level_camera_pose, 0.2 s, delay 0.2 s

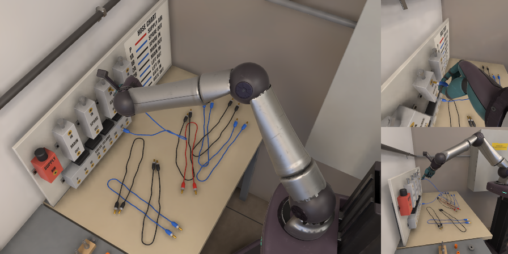R -241 969 861, -54 77 33, 52 0 85, 2, tips 16 35 124, 16 59 125, 7 45 64, -10 43 57, -21 41 52. Base. Camera 1280, 0 80 59, 100 0 0
R440742465446577533552500585002t500500500i500500500m500500500r500500500l500500500 B500500500

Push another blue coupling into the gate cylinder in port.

R438743466449579533554500584000t500507498i501493498m500500499
